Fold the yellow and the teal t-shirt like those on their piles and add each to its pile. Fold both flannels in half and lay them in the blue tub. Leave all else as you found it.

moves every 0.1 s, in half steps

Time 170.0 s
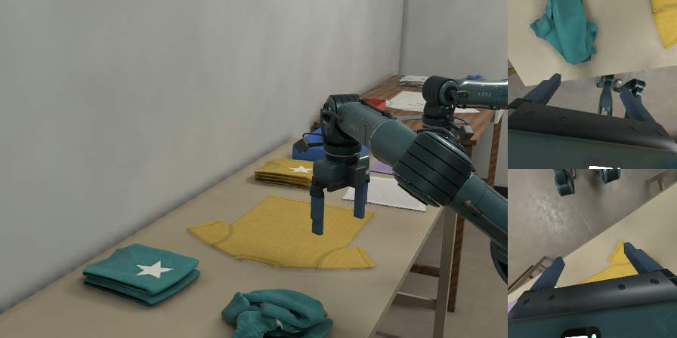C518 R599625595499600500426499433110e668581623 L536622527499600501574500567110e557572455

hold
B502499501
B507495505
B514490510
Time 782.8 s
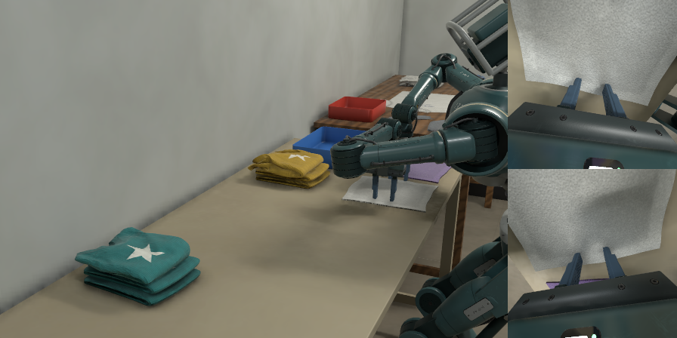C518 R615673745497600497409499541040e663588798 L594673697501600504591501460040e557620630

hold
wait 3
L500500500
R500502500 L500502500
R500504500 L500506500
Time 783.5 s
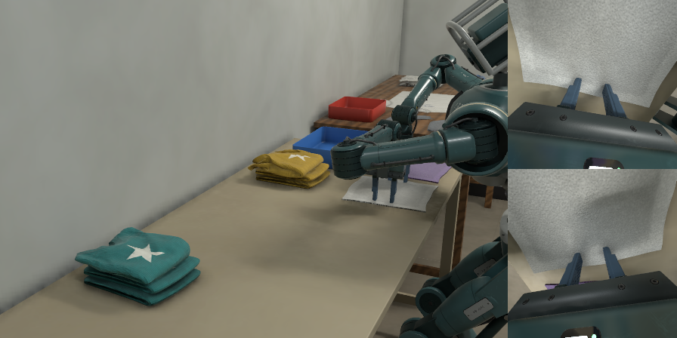C518 R615674745497600497409498541040e662589798 L594674697500600504592501460040e557621629

R500506500 L500508500
R500506500 L500506500
R500506500 L500506500
R500506500 L500508500
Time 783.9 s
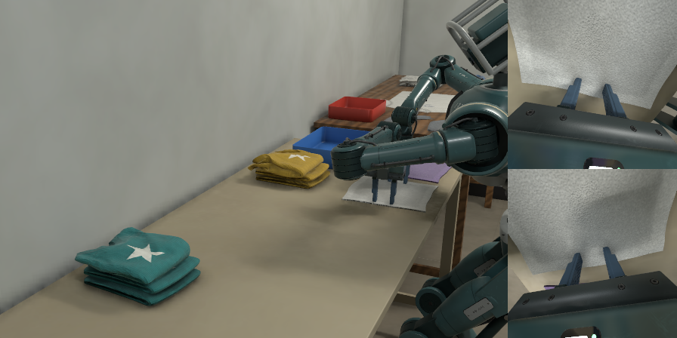C518 R615675745497600497409498541040e662590798 L594675697500600504592501460040e557622629

hold
hold
R500504500500500500493 L500506500500500500492
hold
hold
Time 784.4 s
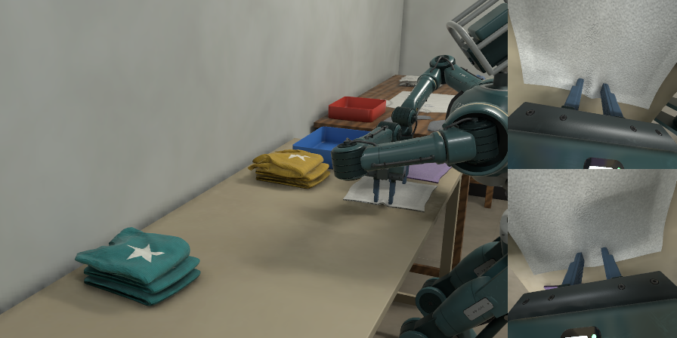C518 R615675744497600498409498541033e661590798 L594675697500600504592501460033e557622629

R500506500
R500506500500500500493 L500506500500500500493
hold
R501504502
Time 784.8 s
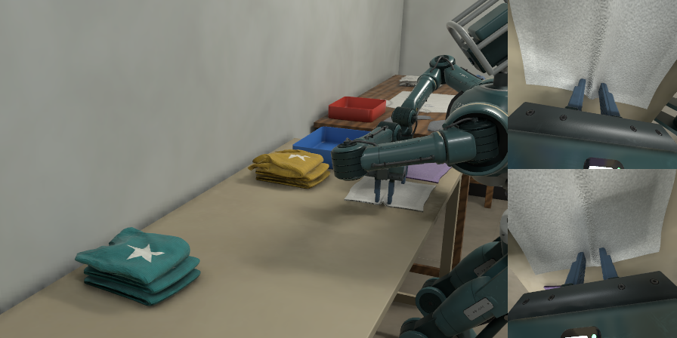C518 R615675744497600498409498541026e661590798 L594675697500600504592501460026e557622629

hold
R501506502498500501492 L500506500500500500493
hold
hold
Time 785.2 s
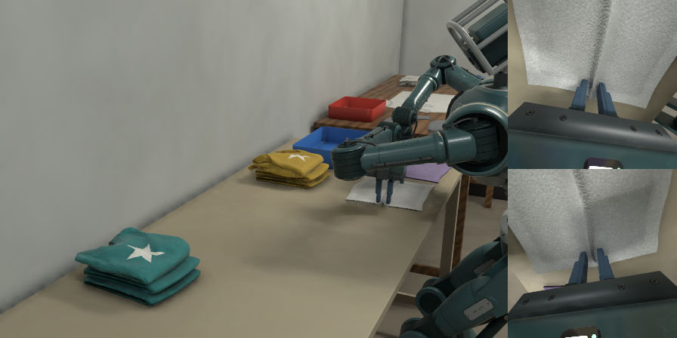C518 R615675745496600497409498541018e662590798 L594675697500600504592502460019e557622629

hold
R500506500501500497493 L500506500500500500493
hold
R500504500500500500500
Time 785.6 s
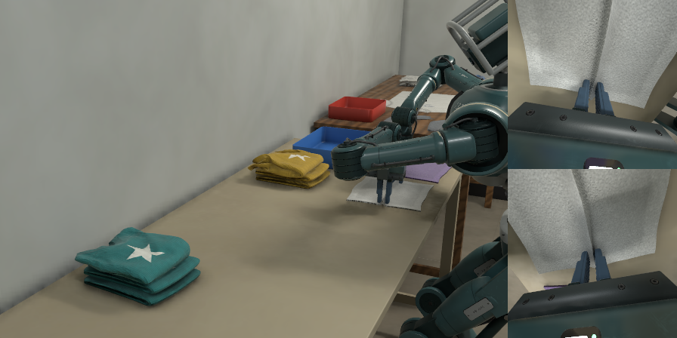C518 R615675744497600498409498541012e661590798 L594675697500600505591502460012e557622629

hold
R501506502500500500494 L500506500498500501494
R501506502500500500494 L500506500498500501494
hold
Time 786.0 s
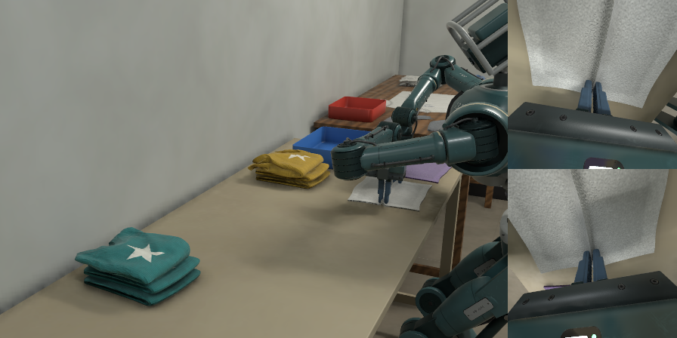C518 R615675744497600498409498541005e662590798 L594675697500600504591502460005e557622630

hold
hold
R500506500499500498490 L500506500499500498490
hold
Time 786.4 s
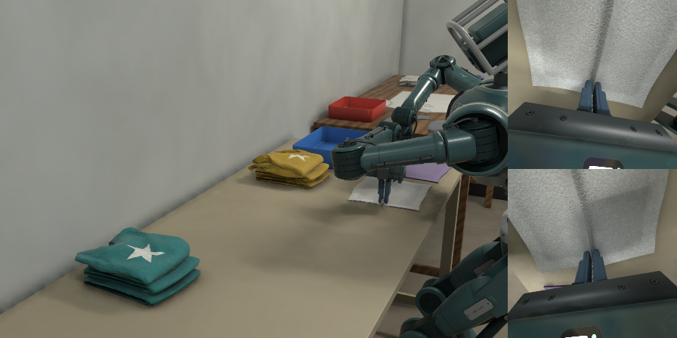C518 R615675744497600497409498541004e662590798 L594675697500600504591501460004e557622630

R501504502500500500500
hold
R500506500
hold
hold
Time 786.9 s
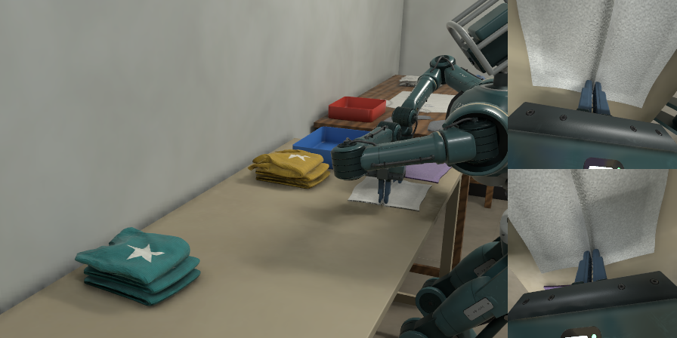C518 R615675744497600498409498541004e662590798 L594675697500600504591501460004e557622630

R501484502 L497484499501500502500
R501460502500500500500 L497462497
R499444503501500502500 L497444497501500504500
R499436503503500503500 L497436499501500504500
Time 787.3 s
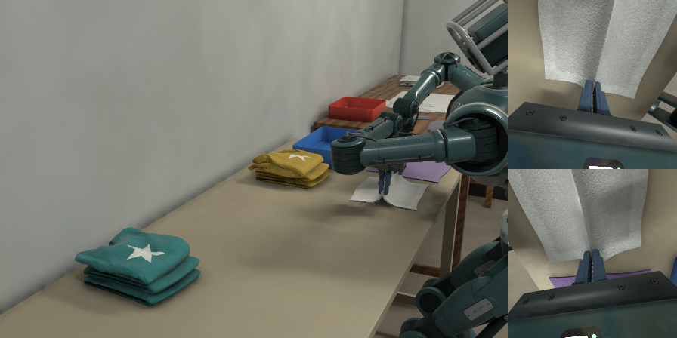C518 R615666745495600498409497541004e665587798 L594666697499600505591503460004e556618630

R499432504503500503500 L497432499502502506500
R499428504501500504500e530468496 L496426499502502506500
R494422508502502506500 L491420503503500508500
R489418512503502508500 L486418509505500509500
